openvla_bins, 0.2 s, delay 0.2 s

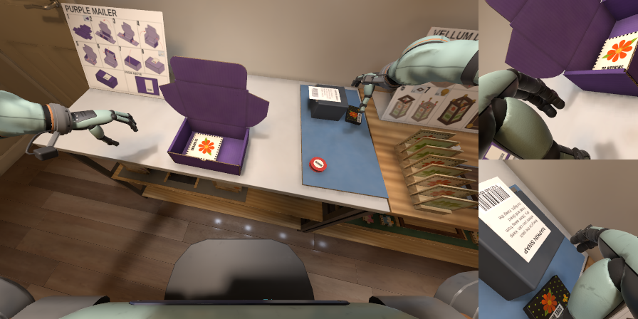R 397 -204 543, -1 51 86, 20 -84 50, 81, tips 13 -30 90, 18 108 91, 3 109 93. L -327 -69 454, 12 38 92, -68 70 -21, 50, tips 12 -8 105, 18 -70 105, 4 -70 105. Base. Head 0 49. Camera 1292, 0 -50 -86

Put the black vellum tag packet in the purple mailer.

144 130 154 128 134 139 255 128 128 128 128 128 128 128 128 128 128 128 128 128 128 128 156 128 128 128 128 128 128 128 128 128 128 128 128 128 128
